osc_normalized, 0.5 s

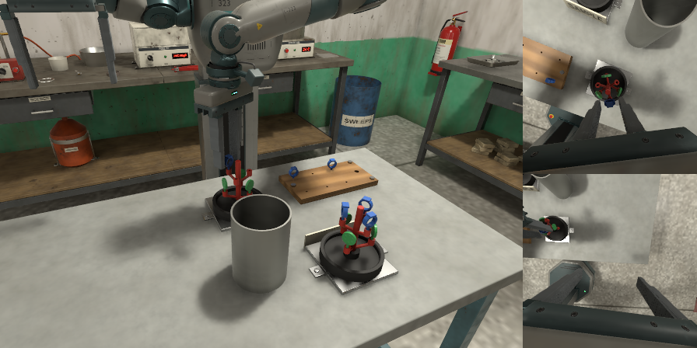R 471 -441 298, 0 0 -100, 0 -100 0, 128. L 555 -165 127, 0 0 -100, 58 -81 0, 42. Base. Camera 1206 -315 480, -81 29 -51, 32 95 2

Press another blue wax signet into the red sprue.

[0.000, 0.000, 0.000, 0.000, 0.000, 0.000, -1.00, -0.011, 0.049, 0.152, 0.004, 0.001, -0.062, 0.35, 0.000, 0.000, 0.000]
